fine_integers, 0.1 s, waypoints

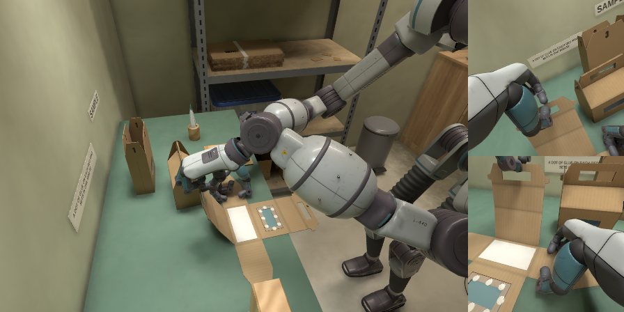R 763 -34 0, -3 51 -86, 100 3 -2, 20, tips 25 30 132, 26 85 133, 9 54 91. L 878 64 162, 16 -14 -98, -99 -3 -16, 0, tips 24 -43 136, 29 -65 129, 9 -56 79. Base. Camera 895 598 697, -16 -77 -62, -98 21 0
76277,-3390,-15,-18843,-19411,-4949,1975,2535,2974,13223,2587,8549,13345,885,5429,9135,87803,6373,16186,-22221,21757,-3274,0,2422,-4296,13577,2932,-6469,12943,868,-5602,7891,0,0,0

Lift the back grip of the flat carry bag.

76184,-3292,-916,-18816,-19454,-4746,2114,2458,2880,13328,2491,8716,13539,887,5432,9107,86174,6201,16264,-22942,22291,-2041,46,2622,-6196,12378,2959,-5501,12751,869,-5515,7884,-10,29,-5
